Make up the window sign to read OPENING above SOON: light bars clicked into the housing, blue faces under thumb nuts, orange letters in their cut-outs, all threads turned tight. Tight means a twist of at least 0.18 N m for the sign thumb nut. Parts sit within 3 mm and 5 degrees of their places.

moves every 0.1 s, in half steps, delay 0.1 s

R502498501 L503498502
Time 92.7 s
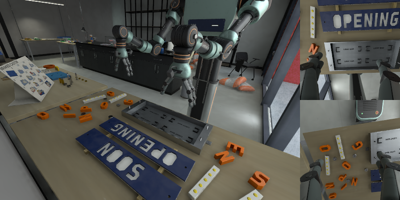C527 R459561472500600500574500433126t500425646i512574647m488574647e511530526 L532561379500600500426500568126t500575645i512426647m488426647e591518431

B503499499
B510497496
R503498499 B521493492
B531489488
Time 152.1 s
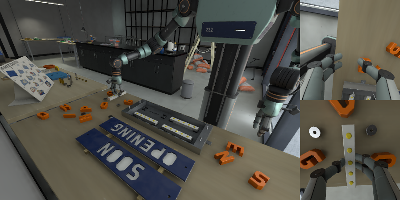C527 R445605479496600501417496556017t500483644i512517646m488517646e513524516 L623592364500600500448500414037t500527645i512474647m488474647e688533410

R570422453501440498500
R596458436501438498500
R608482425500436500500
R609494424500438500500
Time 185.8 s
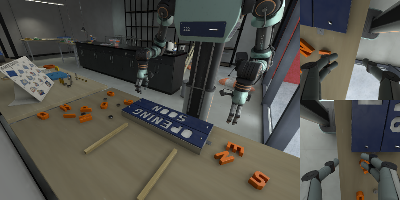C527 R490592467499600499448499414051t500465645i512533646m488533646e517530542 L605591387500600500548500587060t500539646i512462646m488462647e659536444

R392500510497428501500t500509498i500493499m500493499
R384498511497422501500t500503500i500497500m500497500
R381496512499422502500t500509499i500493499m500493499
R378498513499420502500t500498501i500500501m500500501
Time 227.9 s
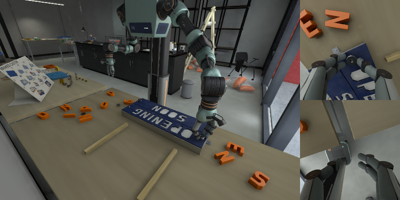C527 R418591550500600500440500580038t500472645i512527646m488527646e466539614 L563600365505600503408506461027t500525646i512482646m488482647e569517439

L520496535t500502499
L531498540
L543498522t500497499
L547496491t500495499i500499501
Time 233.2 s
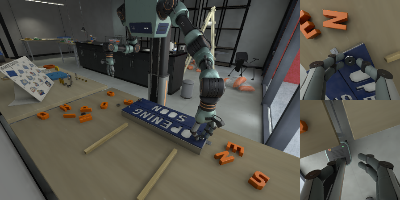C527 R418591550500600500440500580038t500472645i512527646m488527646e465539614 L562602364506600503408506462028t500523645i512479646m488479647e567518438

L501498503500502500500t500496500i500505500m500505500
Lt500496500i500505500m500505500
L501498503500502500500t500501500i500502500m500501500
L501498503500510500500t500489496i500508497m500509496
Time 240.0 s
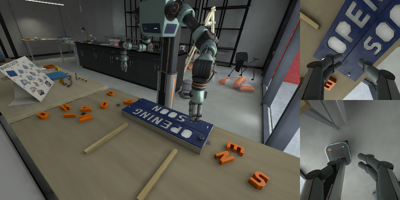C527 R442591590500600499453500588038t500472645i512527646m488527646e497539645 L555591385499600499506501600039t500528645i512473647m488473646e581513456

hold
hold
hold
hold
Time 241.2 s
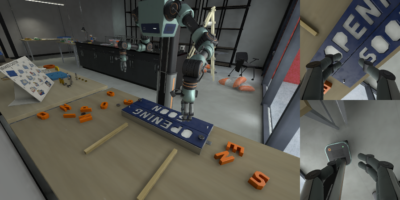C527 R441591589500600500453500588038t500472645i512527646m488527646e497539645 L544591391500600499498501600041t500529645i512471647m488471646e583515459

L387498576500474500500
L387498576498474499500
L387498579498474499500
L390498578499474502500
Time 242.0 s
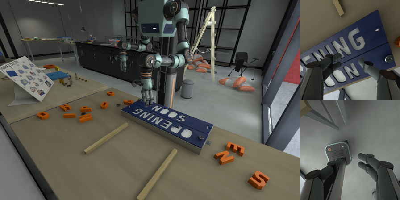C527 R441591589500600500453500588038t500472645i512527646m488527646e497539645 L493591426501600497458504591042t500530645i512471647m488471646e550541480

L391498576500476500500
L391500576498474499500
L394504576498474499500
L401524569498476499500
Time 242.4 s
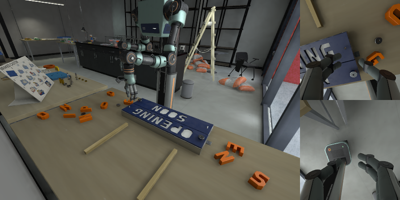C527 R440591589500600500453500588038t500472645i512527646m488527646e497539645 L469592442503600497441504581042t500530645i512471647m488471646e526543495

L416542557498478499500
L444546540500484500500
L474538521499490502500
L494522506
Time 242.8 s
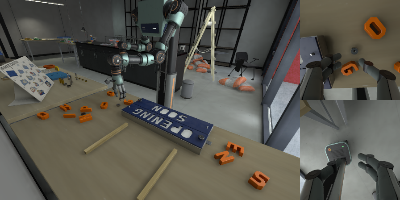C527 R440592589500600500453500588038t500472645i512527646m488527646e497539645 L453599453504600497431506572042t500530645i512471647m488471646e516540501

L502506501
hold
hold
hold
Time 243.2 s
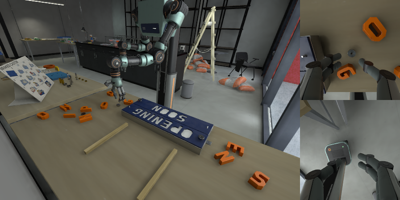C527 R441591589500600500453500588038t500472645i512527646m488527646e497539645 L452602453504600496430505571042t500530645i512471647m488471646e515540501

hold
L503500499
L504500498
hold
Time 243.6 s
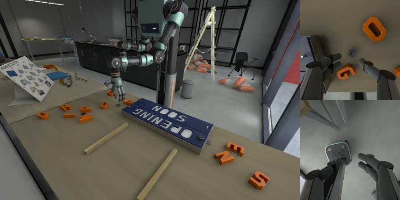C527 R440592589500600500453500588038t500472645i512527646m488527646e497539645 L452602453504600496430505571042t500530645i512471647m488471646e515540501

hold
hold
L499506502
L497514501502498501500
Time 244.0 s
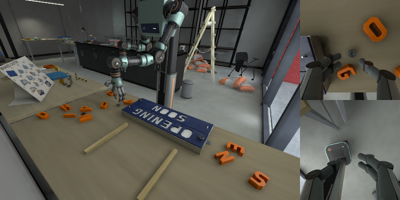C527 R440591589500600500453500588038t500472645i512527646m488527646e497539645 L452602453504600496430505571042t500530645i512471647m488471646e515540501

L496524499
L497530498
L498534499
L500532500
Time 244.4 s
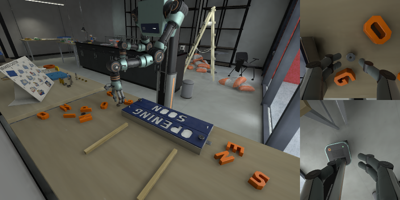C527 R440591589500600500453500588038t500472645i512527646m488527646e497539645 L451608453504600497429505570042t500530645i512471647m488471646e514539499

L502524501
L502514501
hold
hold
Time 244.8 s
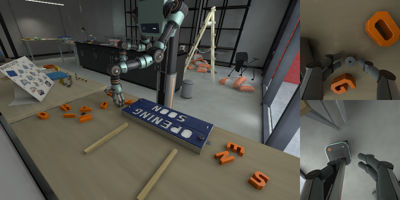C527 R440591589500600500453500588038t500472645i512527646m488527646e497539645 L451613453503600497429505570042t500530645i512471647m488471646e514538498

hold
Lt500496500i500504500m500504500
Lt500495500i500505500m500505500
Lt500495500i500505500
Lt500495500i500505500m500505500
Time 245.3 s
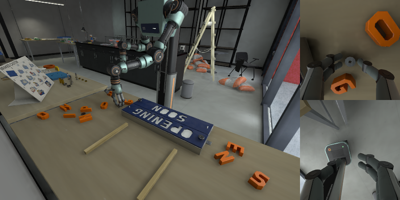C527 R440591589500600500453500588038t500472645i512527646m488527646e497539645 L451613453503600497429505570035t500526645i512475647m488475646e514538498

Lt500495500i500505500m500505500
Lt500495500i500505500
Lt500495500i500505500m500505500
Lt500495500i500505500m500505500
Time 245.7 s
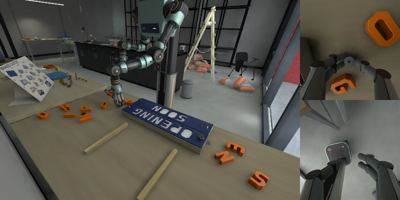C527 R440591589500600500453500588038t500472645i512527646m488527646e497539645 L451613453503600497429505570024t500520645i512480647m488480646e514538498

Lt500498500i500505500
Lt500498499i500502499m500501499
Lt500493497i500505498m500505498
Lt500488495i500508497m500508497
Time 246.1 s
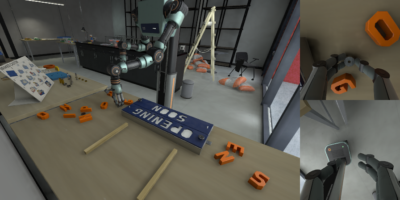C527 R440591589500600500453500588038t500472645i512527646m488527646e497539645 L451613453503600497429505570021t500519646i512483647m488481647e514538498

Lt500486495i500509497m500510497
L503498499
Lt500488496i500510497
hold
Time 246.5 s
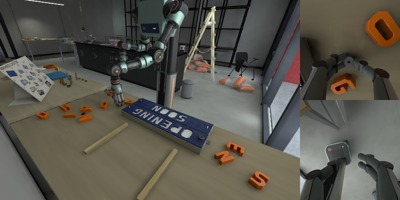C527 R440591589500600500453500588038t500472645i512527646m488527646e497539645 L451613453503600497429505570018t500517645i512483647m488482646e514538498

hold
hold
hold
L502500501
hold
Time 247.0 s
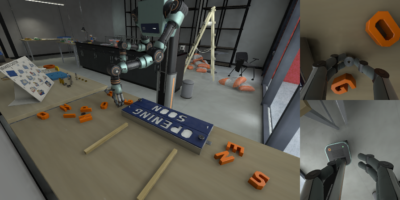C527 R440591589500600500453500588038t500472645i512527646m488527646e497539645 L451613453503600497429505570018t500518645i512483647m488482646e514538498

hold
L502494501
L502472501
L504446498500498500500
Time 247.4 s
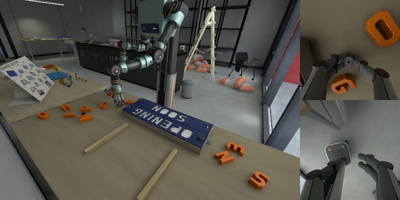C527 R440592589500600500453500588038t500472645i512527646m488527646e497539645 L451612453504600497429505570018t500518645i512483647m488482646e514538498

L517416492500486500500
L537400484500474500500
L568420466500468500500
L594456450501466498500
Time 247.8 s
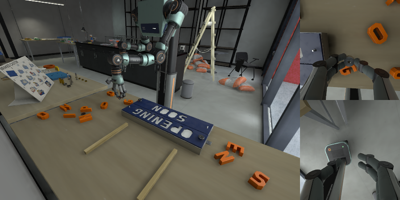C527 R440592589500600500453500588038t500472645i512527646m488527646e497539645 L456595450503600497421504561018t500518645i512483647m488482646e517540499

L611482439501466498500
L612494438500468500500
L612500440500468500500
L611498442500466500500
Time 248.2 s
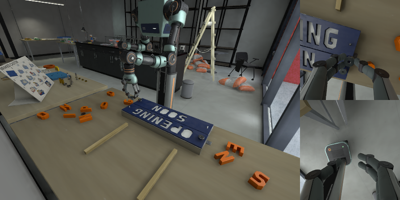C527 R440591589500600500453500588038t500472645i512527646m488527646e497539645 L479591437504600498408505539018t500518645i512483647m488482646e535543490

L610498444501468498500
L608498443501468498500
L612498440500466500500
L611498442500468500500
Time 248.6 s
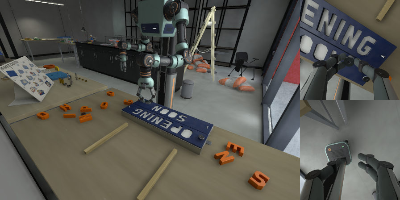C527 R440591589500600500453500588038t500472645i512527646m488527646e497539645 L506591423505600500401505512018t500518645i512483647m488482646e563536474

L612498440500468500500
L609498441500468500500
L610498444500468500500
L610496444498466499500
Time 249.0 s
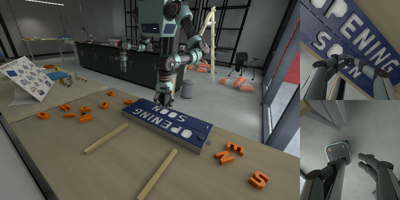C527 R441591589500600500453500588038t500472645i512527646m488527646e497539645 L530592409505600501401505488018t500518645i512483647m488482646e582522465

L607496444498468499500
L608498443500468500500
L611498442500468500500
L610496444498468499500
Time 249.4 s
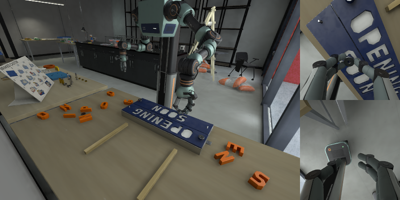C527 R441591589500600500453500588038t500472645i512527646m488527646e497539645 L551592398505600502406505466018t500518645i512483647m488482646e589512461

L603498446498470499500
L597500449498472499500
L566508467498482499500
L532516485
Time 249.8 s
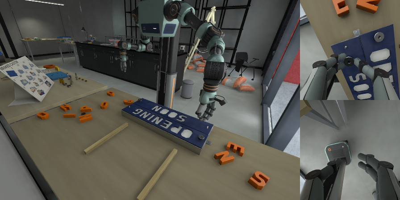C527 R441591589500600500453500588038t500472645i512527646m488527646e497539645 L573593385504600503416505446018t500518645i512483647m488482646e588507457

L509512497
L501502503
hold
hold
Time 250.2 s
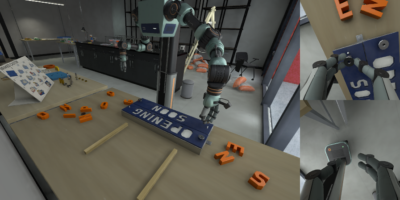C527 R441591589500600500453500588038t500472645i512527646m488527646e497539645 L575594385505600503416505446018t500518645i512483647m488482646e587509456

hold
hold
hold
L497496505
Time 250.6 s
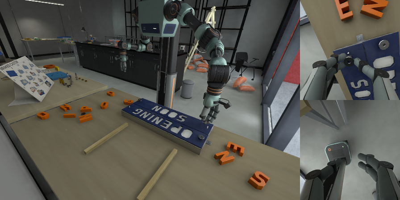C527 R441591589500600500453500588038t500472645i512527646m488527646e497539645 L575595385505600503416505446018t500518645i512483647m488482646e587509456

hold
hold
hold
L509508497
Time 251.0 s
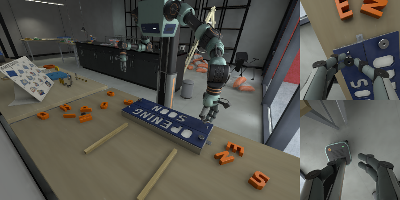C527 R441591589500600500453500588038t500472645i512527646m488527646e497539645 L574594385505600503416505446018t500518645i512483647m488482646e587508457

L514520493t500487495i500511496m500510497
L509520497
L502514501
L499510504500500500500
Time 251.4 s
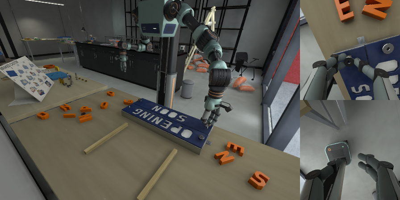C527 R441591589500600500453500588038t500472645i512527646m488527646e497539645 L576598383505600503416505446018t500518645i512483647m488482646e583511456

L499508504
L501508503
L501512503
L502512504
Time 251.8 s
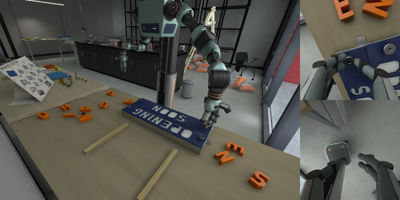C527 R441591589500600500453500588038t500472645i512527646m488527646e497539645 L576600384504600503416505446018t500518645i512484646m488482646e581512455

hold
hold
L500504507
L501500510
